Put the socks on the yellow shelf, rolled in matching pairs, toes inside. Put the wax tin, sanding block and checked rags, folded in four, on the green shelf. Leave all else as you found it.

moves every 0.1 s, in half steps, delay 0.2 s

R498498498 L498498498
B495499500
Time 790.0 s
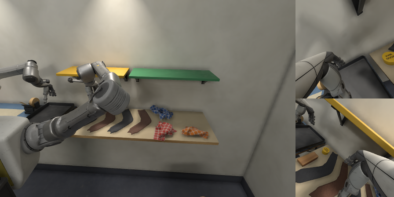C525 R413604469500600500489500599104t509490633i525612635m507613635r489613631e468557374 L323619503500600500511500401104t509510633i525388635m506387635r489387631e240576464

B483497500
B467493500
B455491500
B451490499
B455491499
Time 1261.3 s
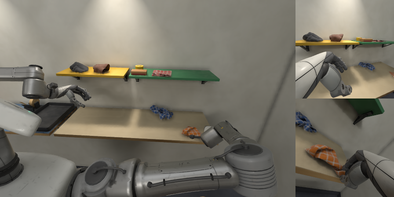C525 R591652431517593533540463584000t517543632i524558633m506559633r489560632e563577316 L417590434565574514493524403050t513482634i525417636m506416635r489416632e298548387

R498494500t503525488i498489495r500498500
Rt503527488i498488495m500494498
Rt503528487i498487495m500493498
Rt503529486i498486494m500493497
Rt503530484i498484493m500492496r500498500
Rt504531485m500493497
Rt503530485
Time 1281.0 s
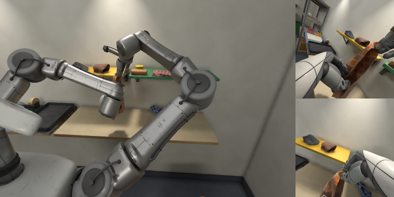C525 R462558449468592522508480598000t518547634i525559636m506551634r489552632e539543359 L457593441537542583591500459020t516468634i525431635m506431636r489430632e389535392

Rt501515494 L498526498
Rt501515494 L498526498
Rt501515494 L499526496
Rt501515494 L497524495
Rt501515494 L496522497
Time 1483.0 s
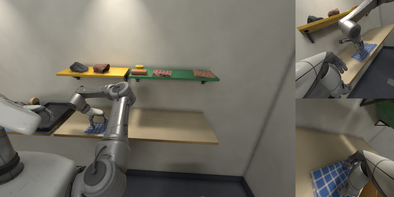C525 R421649462503600501589497546058t512514634i525588635m507588636r488589632e472574416 L357625431527596505452518414041t514478634i525420635m507420635r489420631e267567351

hold
hold
hold
hold
R502506498500496500500
R503506496500492500500
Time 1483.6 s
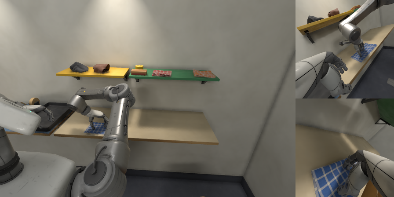C525 R420651463502600501589498545058t513514634i525588635m507588636r488589632e471575416 L357625431527596505452518414041t514478634i525420635m507420635r489420631e267567351

R503506496500488498500t500499500
R505506497502486498500
R505506495502482498500
R507506495500480498500
R509506496500476498500
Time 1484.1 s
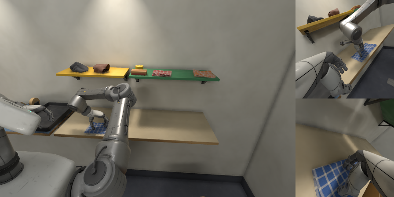C525 R420651463501600501586498552058t513514634i525588635m507588635r488589632e473574416 L357625431527596505452518414041t514478634i525420635m507420635r489420631e267567351

R509506496500474498500
R511506494500472498500
R511506494500470498500
R511506494500468498500t500501500
R511506494500468498500m500501500
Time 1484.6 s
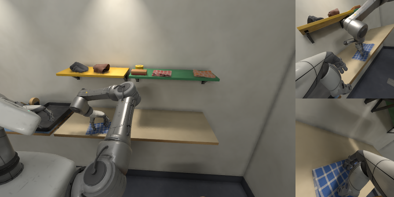C525 R422651462501600501571498571059t512513634i525588635m507587635r488589632e481572415 L357625431527596505452518414041t514478634i525420635m507420635r489420631e267567351

R511506494502468498500
R513506495502468498500m499502500
R513506495500468498500
R511506494500468498500m500501500
R511506494502468500500
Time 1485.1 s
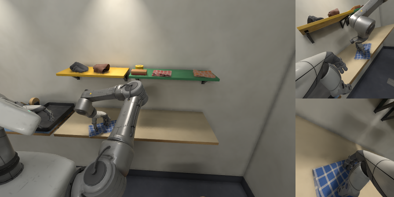C525 R424651461501600502548498588059t513513634i525588635m506588635r488589632e490570413 L357625431527596505452518414041t514478634i525420635m507420635r489420631e267567351

R511506494502468500500m501500500
R512506492502466498500
R510506490502464498500
R511506488500462500500
R513506488500462500500
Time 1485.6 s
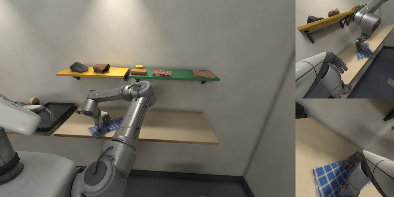C525 R426651460501600502521498598058t513514634i525588635m507589635r488589632e500569410 L357625431527596505452518414041t514478634i525420635m507420635r489420631e267567351

R513506488502462500500
R511506488502462500500
R511506488502462500500t499497500m500499500
R511506488502464500500t499497501 L502498498
R511506488502470500500t499496501
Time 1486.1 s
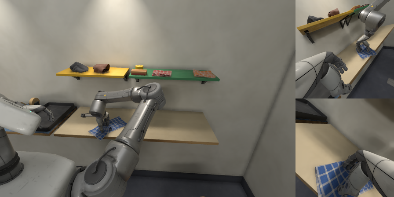C525 R428651458500600502487498599056t513516634i525588635m507589635r488589632e511571406 L357625431527596505452518414041t514478634i525420635m507420635r489420631e267567351

R508506489502474500500
R508506491502478500500t499495500e518504492
R508506493502484500500t499495500
R507506495502490500500t499494500
hold
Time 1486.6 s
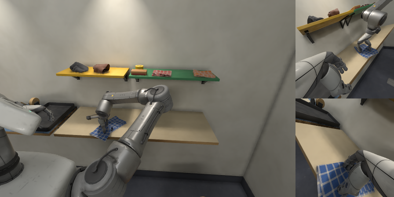C525 R429651456500600502465498594056t513516634i525588635m507588635r488589632e516571403 L357625431527596505452518414041t514478634i525420635m507420635r489420631e267567351

hold
hold
R503508496500498502500
R501510494500494500500
R500510490502492500500
